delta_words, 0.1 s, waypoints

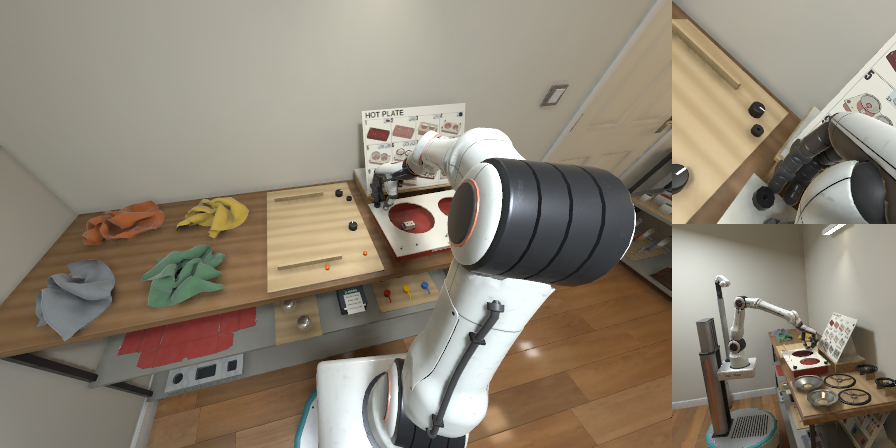R 173 528 643, 0 100 1, -38 -1 92, 26, tips 22 43 177, 34 91 179, 9 90 178, -14 57 94, -30 55 85. Base. Head -5 45. Camera 621, 0 71 71, 100 0 0

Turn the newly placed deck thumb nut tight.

R left 34 down 1 near 3 tipaway 0 close 2t500500500i500498500m500499500r500501499l500500499 B500500500 E500499
